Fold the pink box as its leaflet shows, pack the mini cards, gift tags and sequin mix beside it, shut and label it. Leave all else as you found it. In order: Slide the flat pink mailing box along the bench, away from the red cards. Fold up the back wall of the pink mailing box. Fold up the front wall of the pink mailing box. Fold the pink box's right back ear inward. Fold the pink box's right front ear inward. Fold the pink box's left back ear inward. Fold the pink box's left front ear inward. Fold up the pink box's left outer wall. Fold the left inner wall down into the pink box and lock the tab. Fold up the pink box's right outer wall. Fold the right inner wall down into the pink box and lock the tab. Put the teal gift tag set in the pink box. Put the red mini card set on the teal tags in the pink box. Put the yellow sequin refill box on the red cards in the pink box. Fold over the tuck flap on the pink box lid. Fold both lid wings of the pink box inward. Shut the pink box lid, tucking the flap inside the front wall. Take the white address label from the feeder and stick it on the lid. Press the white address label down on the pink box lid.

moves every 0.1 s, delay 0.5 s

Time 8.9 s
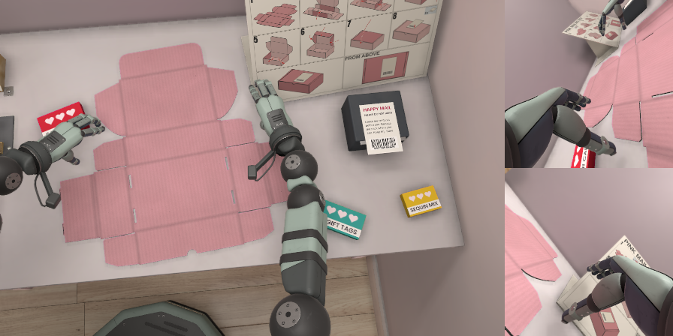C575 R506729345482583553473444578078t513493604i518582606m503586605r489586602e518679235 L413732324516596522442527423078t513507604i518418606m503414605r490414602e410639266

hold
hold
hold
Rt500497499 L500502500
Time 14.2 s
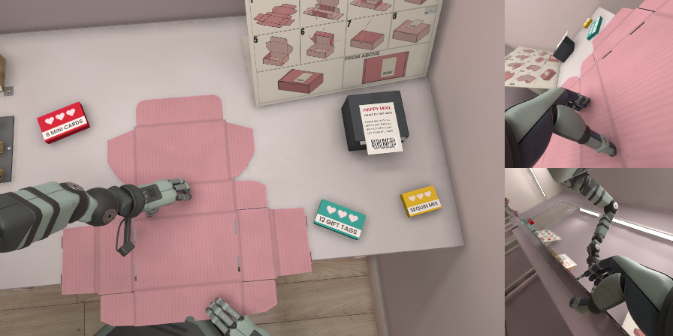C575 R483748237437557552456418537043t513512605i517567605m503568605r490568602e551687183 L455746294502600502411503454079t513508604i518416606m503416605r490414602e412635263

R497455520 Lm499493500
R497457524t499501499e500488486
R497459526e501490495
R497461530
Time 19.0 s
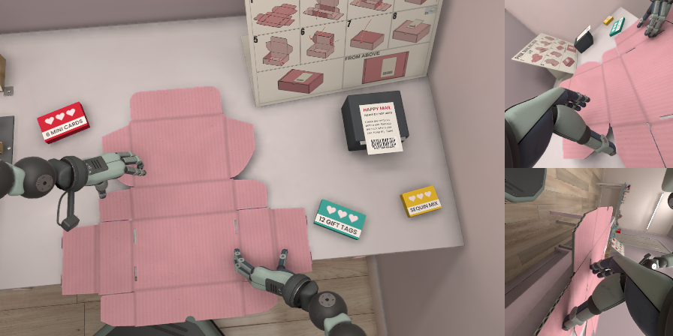C575 R506747265488569572401496488081t509489603i515590604m503590605r489590602e552666186 L429727303508599491418502442080t513507604i518414605m503414605r490414602e386621262

Ri505498501 L494507544496493497500
Rt508504502 L499519535496493496500
Rt508504502 L503532525496493496500
Rt508504502 L505541515
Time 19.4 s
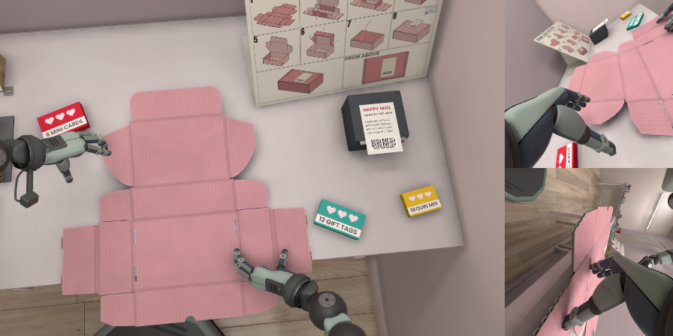C575 R506747265489569572401496488081t510488602i516590604m503590605r489590602e552666187 L414724314514598486425502434080t513507604i518414605m503414605r490414602e375625266

Rt508504502i504497501 L507542507499498499500
Rt509505502 L505528502
hold
hold
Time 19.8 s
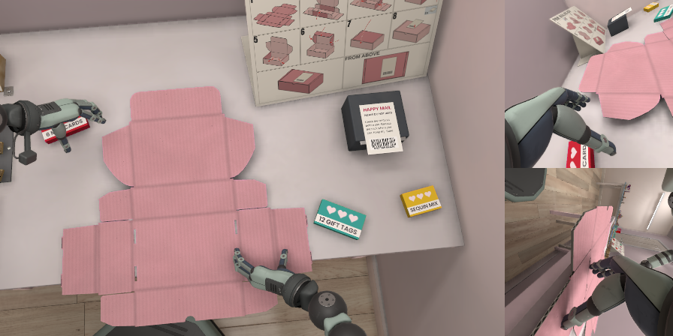C575 R506747265489569572401496488081t511488603i517590604m503590605r489590602e552666186 L413729331521596481432500427080t513507604i518414605m503414605r490414602e372640274

Ri504496502
Rt509505502 L500500498
R499509498i504495502 L502502493
R499512498 L505503486
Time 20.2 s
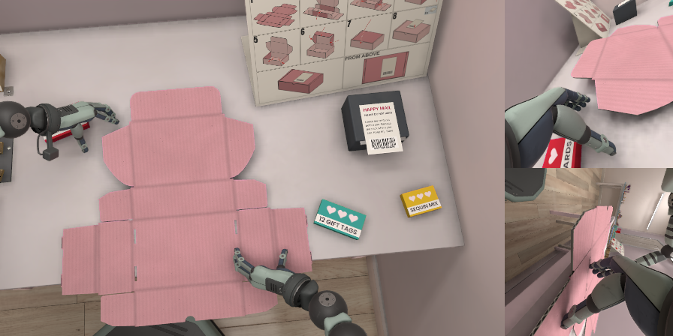C575 R506747265488568572401496488081t512489603i518590604m503590605r489590602e552666186 L415743334523595480434500424080t513507604i518414605m503414605r490414602e374650278

R500512498t510506502 L507503483
R500511499498500499500i505495502 L507501483
L505485485500502501500
Rt512507503i507495502 L504467485501504501500i500501500
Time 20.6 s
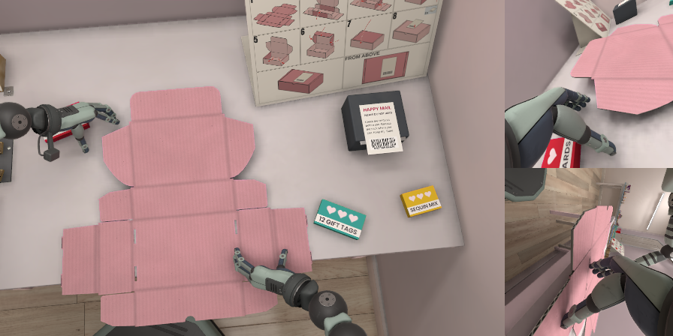C575 R506747265489568572401496488081t512488603i518590604m503590605r489590602e552666186 L415743333523595480434500424080t513507604i518414605m503414605r490414602e374650278

Rt513508503 L505459481501506501500
Rt513509503 L504460477501506501500i502502501
Rt513509503i507495502 L505463474500506501500
Rt513510503 L505467472500506501500
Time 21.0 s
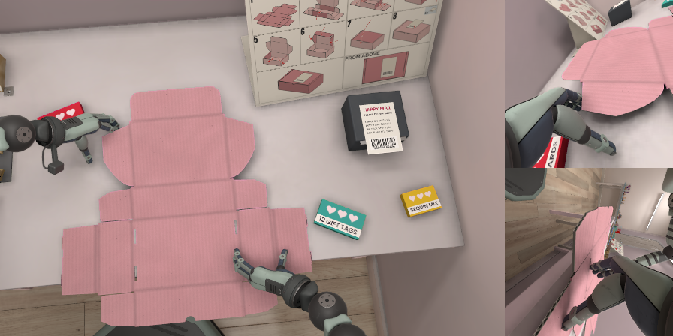C575 R506747265488568573401496487081t510488602i516590604m503590605r489590602e552666187 L417743326523595480435500424081t513507604i517413605m503414605r490414602e376644276

Ri508495502 L505470468500509501500i503503501
Rt513510503 L505474464499511500500
Rt513511503i508494502 L505479462498512500500
Rt514511503 L504483463498512500500
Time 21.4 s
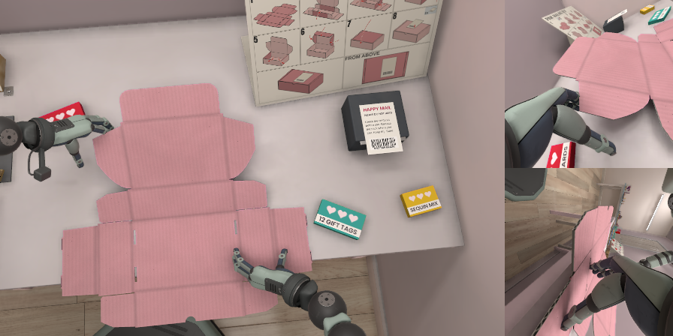C575 R506747265488568573401496487081t511487602i516590604m503590605r489590602e552666187 L418727319521596481430501429080t513507604i516413605m503414605r490414602e375628268

L504488462498512500500
Rt514512503 L505493462499512500500
Ri508492503 L505497465501512501500
L505499468503512502500
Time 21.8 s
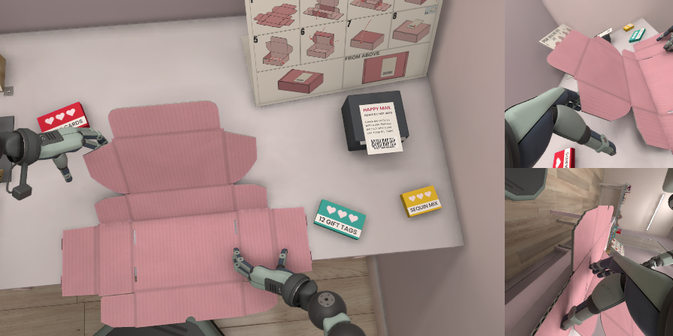C575 R506747266488568573401496488081t512488602i517590604m503590605r489590602e552666187 L419715305519596478422501438079t513507604i518415606m503414605r490414602e374617258

Rt514512503 L505502469505512502500i500500499
Rt514513503 L504504476505510502500
L500501505501502501500
Ri508492503 L496498535497494499500i500499500
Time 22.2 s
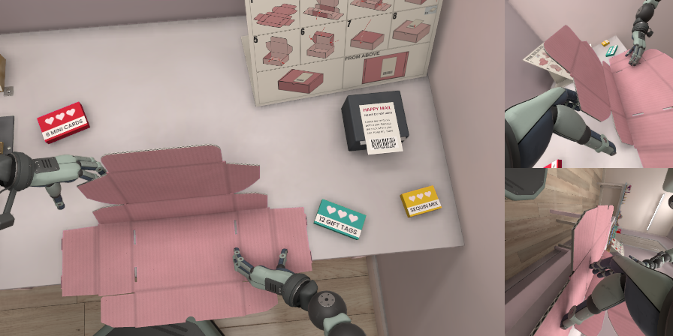C575 R506747266489568573401496488081t512488603i517591604m503590605r489590602e552666187 L421710289514596474412500452079t513507604i519415606m503414605r490414602e375611252

Rt514514503 L493502551495489498500
Ri507491503 L492509553496488498500
Rt514514503 L494514545498489499500
L496518535500490500500
